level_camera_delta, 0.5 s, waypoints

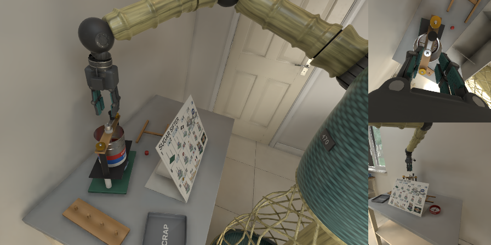R -213 378 521, 0 100 0, 100 0 0, 39. Base. Camera 720, 8 61 79, 99 -14 0

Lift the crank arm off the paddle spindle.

R495504495500497501500 B500500500
